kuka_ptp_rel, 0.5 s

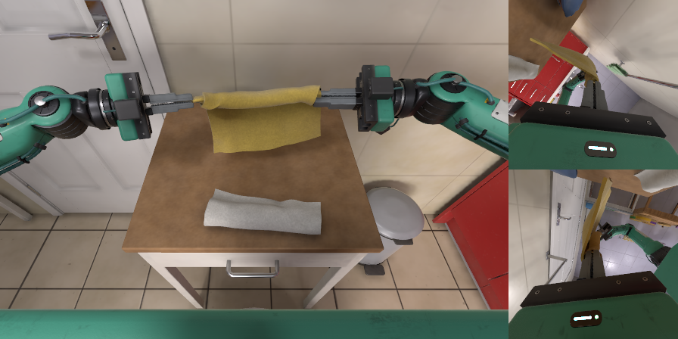R joints 62 63 -64 117 -25 36 -99, 520 -123 1012, 9 99 -7, -91 5 -41, 2. L joints 58 67 -61 125 -40 22 -121, 514 127 1012, 28 -96 -9, 48 6 87, 2. Torso joints 516. Base. Head 0 52. Camera 129 0 1299, 61 0 -79, 0 -100 0

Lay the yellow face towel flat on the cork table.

R: PTP_REL {A1 -0.76, A2 0.93, A3 0.10, A4 1.76, A5 -2.35, A6 -2.00, A7 -8.77}
R: GRIP(0.0)
L: PTP_REL {A1 1.66, A2 1.51, A3 -2.41, A4 3.27, A5 -13.25, A6 -4.59, A7 -6.28}
L: GRIP(0.0)
SET_torso({t1 -0.9})
